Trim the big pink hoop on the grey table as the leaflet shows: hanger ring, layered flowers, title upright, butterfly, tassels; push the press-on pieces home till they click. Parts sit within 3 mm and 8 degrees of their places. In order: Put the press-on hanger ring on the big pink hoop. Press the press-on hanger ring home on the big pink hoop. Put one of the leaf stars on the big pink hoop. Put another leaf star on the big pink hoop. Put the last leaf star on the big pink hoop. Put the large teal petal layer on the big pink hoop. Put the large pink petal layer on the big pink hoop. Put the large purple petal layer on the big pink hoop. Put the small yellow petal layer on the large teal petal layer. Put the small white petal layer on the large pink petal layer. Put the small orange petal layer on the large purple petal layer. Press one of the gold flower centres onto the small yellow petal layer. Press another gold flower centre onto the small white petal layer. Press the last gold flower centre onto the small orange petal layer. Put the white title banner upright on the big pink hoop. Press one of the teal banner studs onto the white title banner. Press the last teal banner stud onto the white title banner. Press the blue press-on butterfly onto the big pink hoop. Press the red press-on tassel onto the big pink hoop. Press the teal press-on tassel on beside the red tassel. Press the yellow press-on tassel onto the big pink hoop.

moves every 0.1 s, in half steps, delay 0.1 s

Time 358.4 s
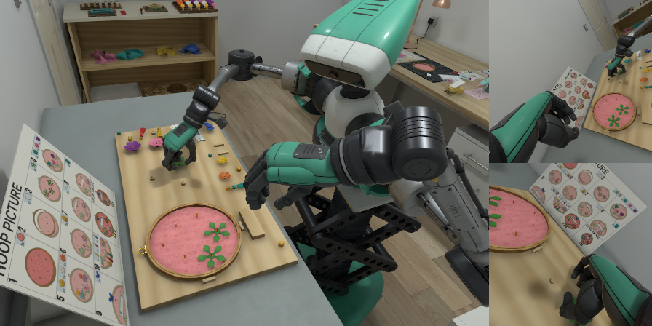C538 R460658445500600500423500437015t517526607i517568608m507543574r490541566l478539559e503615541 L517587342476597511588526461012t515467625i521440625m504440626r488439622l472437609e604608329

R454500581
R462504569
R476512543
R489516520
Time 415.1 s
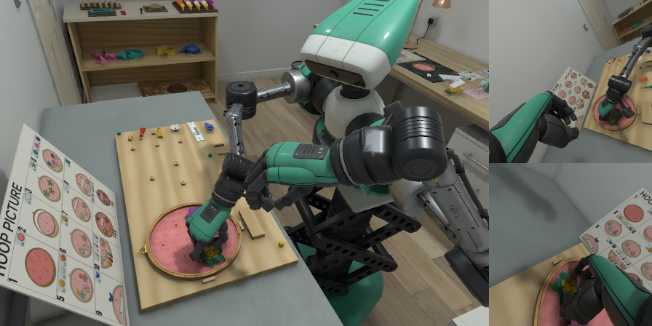C538 R489665372500600500432500427016t517525607i517567608m507545563r490542557l478541551e504616476 L517587341476597511588526461012t515467625i521440625m504440626r488439622l472437609e604608329

Rt500499500i500501500
R500498500t500498500i500502500
Rt500497500i500503500
R501492502t499495500i499506500m500499503r500499502l500499502
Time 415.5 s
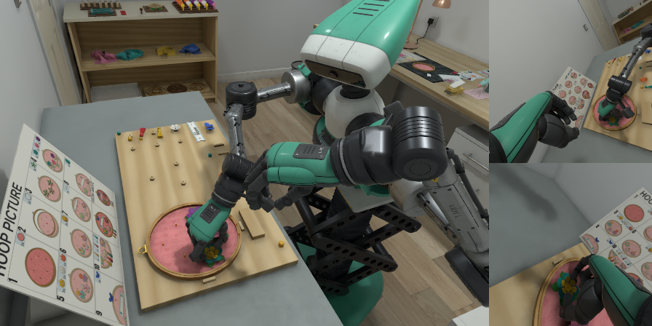C538 R489665372500600500432500427018t517524607i517568608m507545563r490542557l478541551e504616476 L517587342476597511588526461012t515467625i521440625m504440626r488439622l472437609e604608329

R500478508t499495500i499507500m500499507r500500504l500499504
R495464519i499505499m500498507r500499503l500499503
R483468551m500499507r500499506l501498503e477482550
R472480584500498500500t500500499m500500505l501498503e466488582
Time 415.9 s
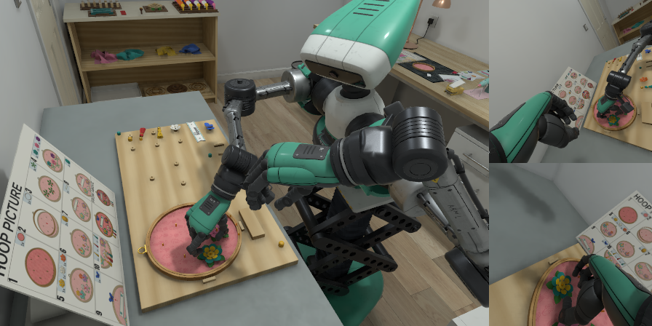C538 R488660375500600500432500427026t516518607i516575608m507543570r490541560l478540555e503615478 L517587341476597511588526461012t515467625i521440625m504440626r488439622l472437609e604608329

R465490605r500500504e467498603
R466496609500498498500r500500502e476502608
R468498609500498498500r500500502l500500501e485504608
R468500607l500500501e493504606
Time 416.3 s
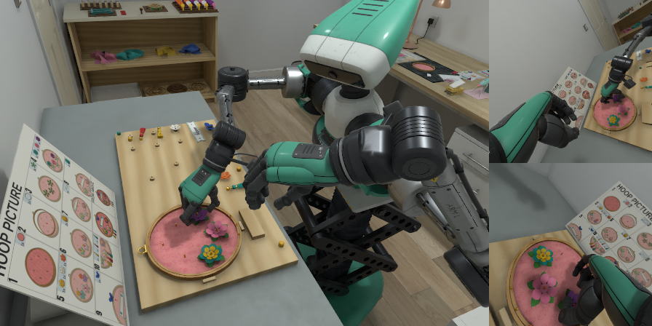C538 R481658396500600499432499426026t516518606i516575607m507544574r490540565l479538558e496613498 L516587342476597511588526461012t515467625i521440625m504440626r488439622l472437609e604608329

R466500607502498499500e500506603
R464498606502496499500l501501501e508504603
R464500608e517504603
R466500609500498500500e524502599
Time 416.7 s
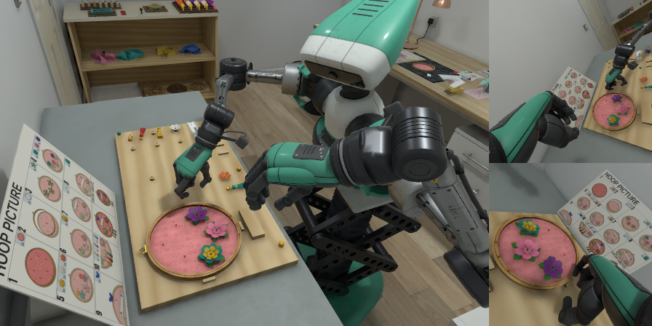C538 R474658419500600500434500425026t516518606i516575607m507544574r490540566l479539559e496615520 L517587341477597511588526461012t515467625i521440625m504440626r488439622l472437609e604608329

R468500607e531502595
R466500607500498498500e537502590
R464498606
R466500607502498500500
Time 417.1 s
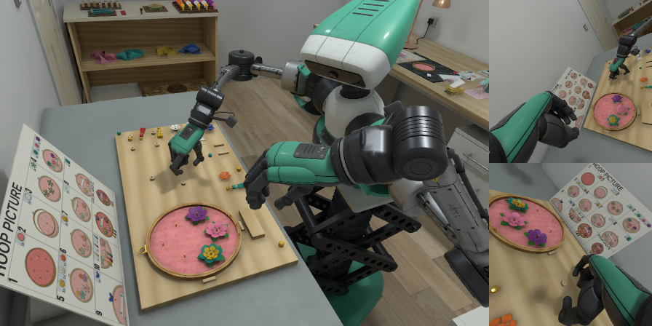C538 R466658442500600499435500424026t516518606i516575607m507544574r490540566l479539559e503615541 L517587342476597511588526461012t515467625i521440625m504440626r488439622l472437609e604608329

R466498607502498500500
R467498605
R465498605500498500500
R464498606e551494552
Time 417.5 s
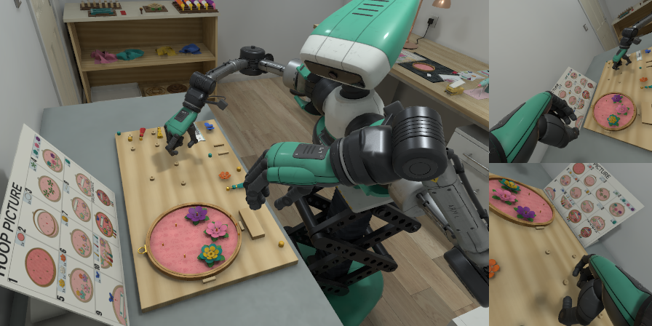C538 R459657465500600500436500423026t516518606i516575607m507544574r490540566l479539559e513616557 L517587342476597511588526461012t515467625i521440625m504440626r488439622l472437609e604608329

R466500607500498498500e548492545
R466498607
R466500607500498500500
R467498605
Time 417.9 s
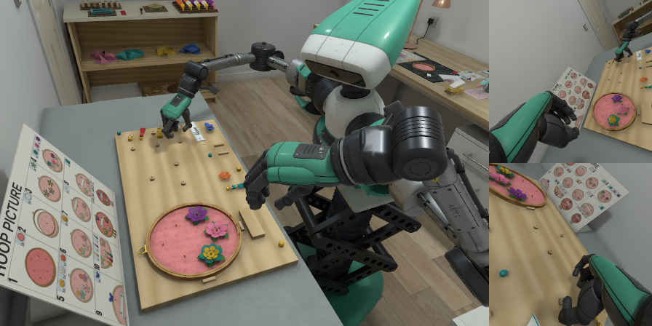C538 R452657488500600500437500423026t516518606i516575607m507544574r490540566l479539559e523615567 L517587342476597511588526461012t515467625i521440625m504440626r488439622l472437609e604608329

R470500593500498500500
R473504580
R483512551502498500500
R494518525
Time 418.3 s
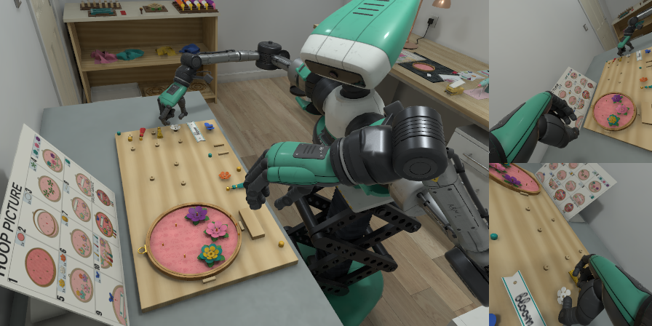C538 R446658506500600499438499422026t516518606i516575607m507544574r490540566l479539559e529615571 L517587342476597511588526461012t515467625i521440625m504440626r488439622l472437609e604608329

R498512508
R500504502
R500500500
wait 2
R500508500
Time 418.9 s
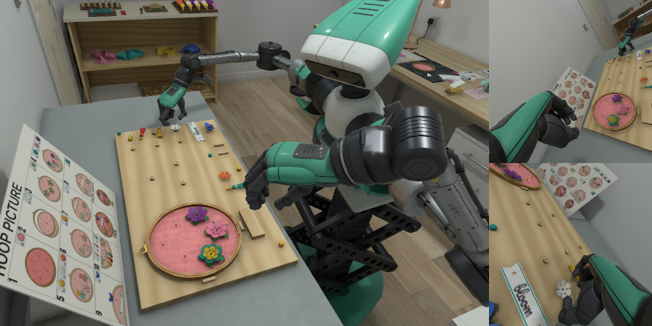C538 R445660508500600500438500421026t516518606i516575607m507544574r490540566l479539559e530616571 L517587342476597511588526461012t515467625i521440625m504440626r488439622l472437609e604608329

R502518500500502500500
R501524502
R500522502
R500516500
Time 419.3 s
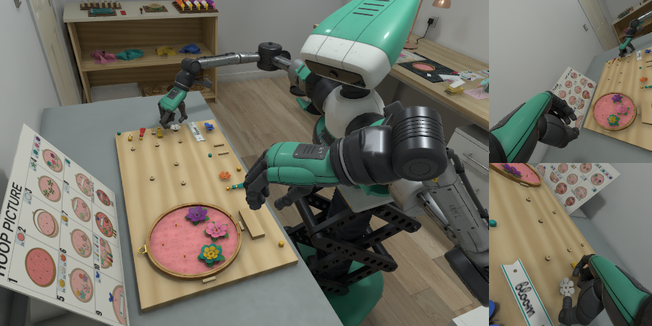C538 R445664508500600500438500422026t516518606i516575607m507544574r490540566l479539559e530616572 L517587342476597511588526461012t515467625i521440625m504440626r488439622l472437609e604608329

R500510498
R500506500
R500502500
hold
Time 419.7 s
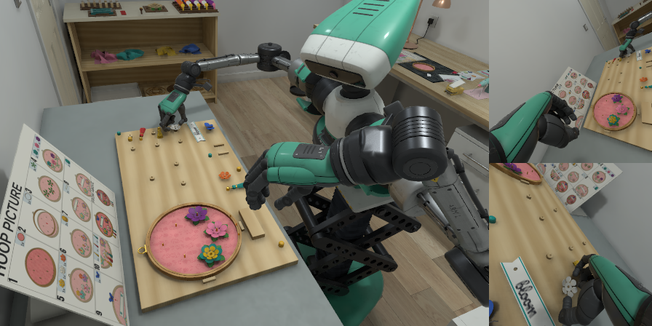C538 R445666508500600500438500422026t516518606i516575607m507544574r490540566l479539559e530617572 L517587342476597511588526461012t515467625i521440625m504440626r488439622l472437609e604608329

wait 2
Rt501504500i501495500
hold
Ri501495500
Rt500502500i500495500
Ri500495500
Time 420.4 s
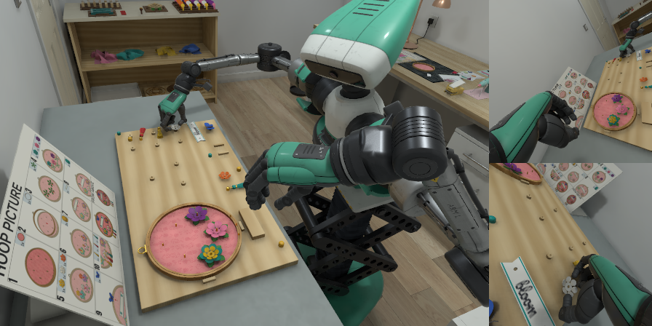C538 R445666508500600500438500422020t517522606i517571607m507544574r490540566l479539559e530617572 L517587342476597511588526461012t515467625i521440625m504440626r488439622l472437609e604608329

Rt500502500i500495500
Rt500503500i500495500
Rt500501500i500499500
Rt500502499i500498499m500500499r500500499l500500499
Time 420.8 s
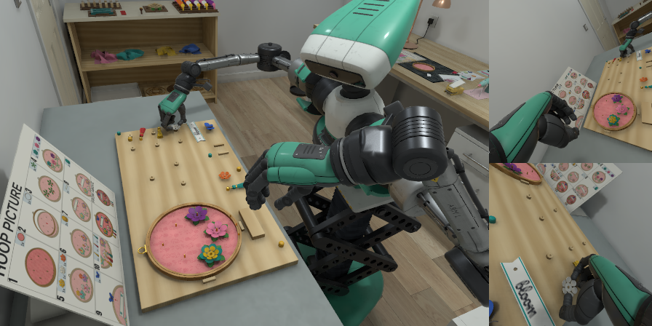C538 R445666508500600500438500422016t517524606i517566608m507544574r490540566l479539559e530617572 L517587342476597511588526461012t515467625i521440625m504440626r488439622l472437609e604608329

Rt500503499i500497498m500500497r500500497l500500497
Rt500502499i500498499
Rt500501499m500500497r500500497l500500497
Rm500500497r500500497l500501498
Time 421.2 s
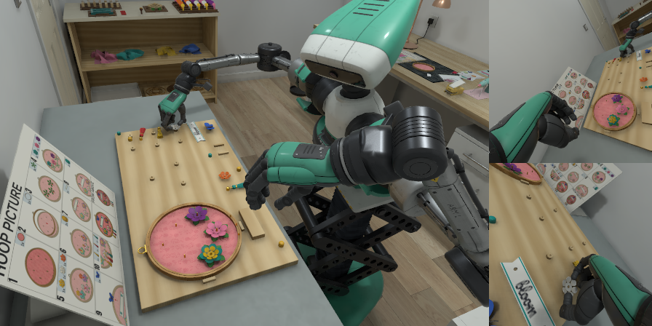C538 R445666508500600500438500422015t517525607i517567608m507544571r490540564l479539557e530617572 L517587342476597511588526461012t515467625i521440625m504440626r488439622l472437609e604608329

Rm500500497
Rr500501498l500501499
R502488499
R503468497
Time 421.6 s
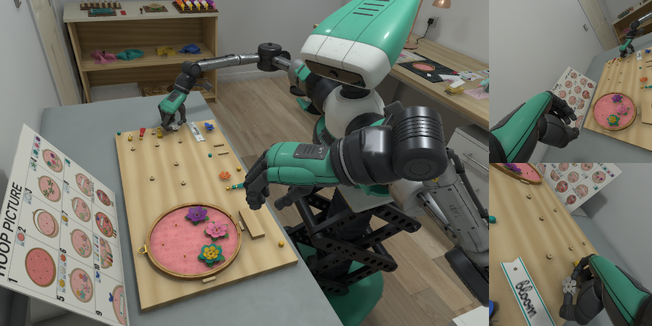C538 R445666508500600500438500422015t517525606i517567608m507544568r490540561l478540555e530617572 L517587342476597511588526461012t515467625i521440625m504440626r488439622l472437609e604608329

R510456476
R523458442
R534472416e482490489
R538486402
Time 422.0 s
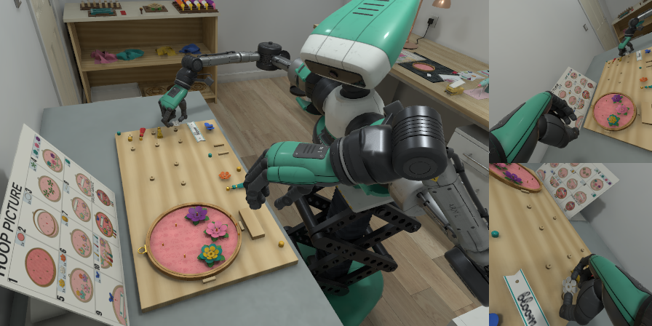C538 R448659503500600500438500422015t517525606i517567608m507544568r490541560l478541554e529616571 L517587342476597511588526461012t515467625i521440625m504440626r488439622l472437609e604608329

R539496396500502500500i501496498m500500499r500501499l501500499
R542500395i501497499r500501498
R542500395
R541500397498500500500e455498459
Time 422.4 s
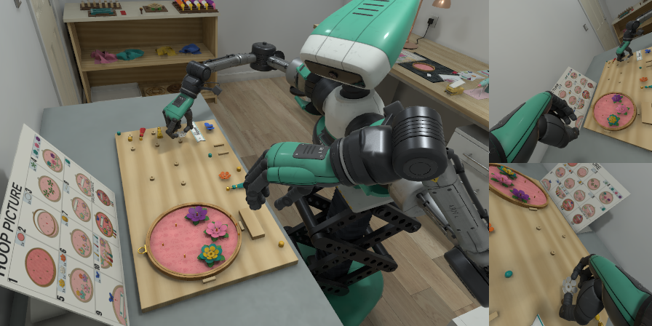C538 R456657481500600500437500423016t517524606i518566608m507544567r490542560l479541554e522615566 L517587342477597511588526461012t515467625i521440625m504440626r488439622l472437609e604608329

R541500397
R541498397500502500500
R542498395r500500501
R541500397
